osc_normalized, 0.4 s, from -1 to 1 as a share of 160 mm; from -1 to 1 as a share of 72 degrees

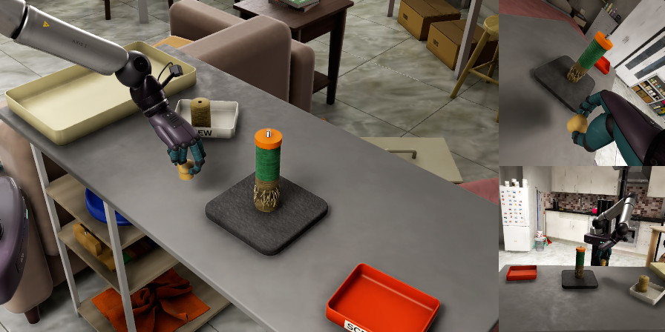R 483 216 99, 0 0 -100, 66 -75 0, 31, tips 14 24 124, 23 69 125, 7 70 125, -10 43 56, -22 42 51. Base. Camera 371 -842 889, 19 78 -60, 97 -24 0

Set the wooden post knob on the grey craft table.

[-0.012, 0.007, -0.200, -0.002, 0.000, -0.046, 0.67, 0.000, 0.000, 0.000, 0.000, 0.000, 0.000, 0.000, 0.000, 0.000, 0.000, 0.000, 0.000, 0.000, 0.000, 0.000, 0.000, 0.000, 0.000]
